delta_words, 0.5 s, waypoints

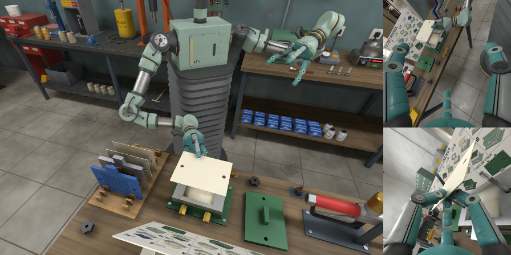R 27 573 488, 18 -13 -97, 2 99 -13, 0, tips 0 -9 146, 6 4 146, -6 4 146. L 379 344 763, -70 61 -38, -48 0 88, 142, tips 0 82 147, 71 -41 147, -71 -41 147. Base. Camera 747, 0 66 75, 100 0 0

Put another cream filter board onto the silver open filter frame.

R down 44 away 2 tipaway 2 tipright 1 close 1t500508496i490493494m510494494 L right 0 B500500500
